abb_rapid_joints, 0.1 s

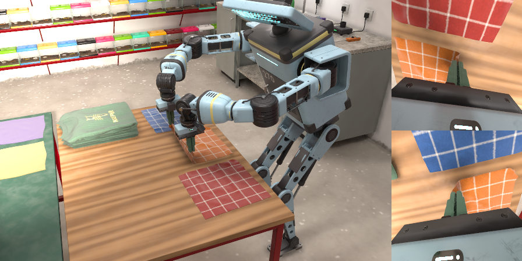R joints 114 21 -102 72 95 -80 -41, 581 -127 861, -6 0 -100, -100 -2 6, 2. L joints 107 21 -91 73 86 -86 -37, 575 123 856, -6 0 -100, 100 2 -6, 2. Torso joints 417. Base. Camera 1020 1329 1693, -31 -81 -50, -93 37 -2
T_ROB_R: MoveAbsJ [114.0,20.6,-102.2,72.0,95.2,-79.7,-40.6], vmax, fine, tool0;
T_ROB_R: g_MoveTo 2.5;
T_ROB_L: MoveAbsJ [106.7,21.4,-90.5,73.1,86.0,-86.3,-37.0], vmax, fine, tool0;
T_ROB_L: g_MoveTo 2.3;
Set_torso [416.9];
Set_base [0.0,0.0,0.0];

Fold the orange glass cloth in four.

T_ROB_R: MoveAbsJ [115.6,24.2,-102.1,80.3,93.9,-79.1,-35.8], vmax, fine, tool0;
T_ROB_R: g_MoveTo 3.9;
T_ROB_L: MoveAbsJ [107.4,24.1,-90.3,80.6,85.0,-86.8,-32.2], vmax, fine, tool0;
T_ROB_L: g_MoveTo 5.4;
